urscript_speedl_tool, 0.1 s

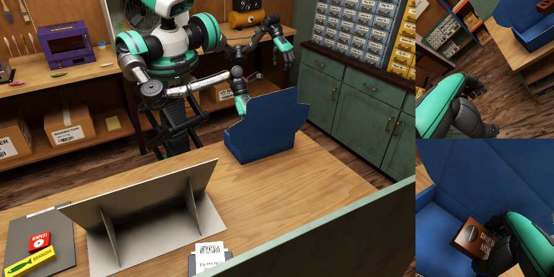R 129 670 1002, -3 100 0, 38 2 -92, 53, tips 15 11 124, 21 79 125, 4 79 125, -13 79 122, -27 83 109. L 331 583 1412, 1 100 0, -50 0 86, 68, tips 15 -5 124, 21 -88 126, 4 -88 125, -13 -89 122, -26 -87 110. Base. Camera 1584, -4 58 81, 100 6 0

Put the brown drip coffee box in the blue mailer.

speedl(in_tool([0.012, 0.014, 0.150, 0.00, 0.00, 0.00]), a=5) # right
rq_move(154) # right
set_thumb([0.000, 0.000, 0.000]) # right
set_index([0.000, 0.000, 0.000]) # right
set_middle([0.000, 0.000, 0.000]) # right
set_ring([0.000, 0.000, 0.000]) # right
set_little([0.000, 0.000, 0.000]) # right
speedl(in_tool([0.000, 0.000, 0.000, 0.00, 0.00, 0.00]), a=5) # left
rq_move(74) # left
set_thumb([0.000, 0.000, 0.000]) # left
set_index([0.000, 0.000, 0.000]) # left
set_middle([0.000, 0.000, 0.000]) # left
set_ring([0.000, 0.000, 0.000]) # left
set_little([0.000, 0.000, 0.000]) # left
set_base([0.000, 0.000, 0.00])
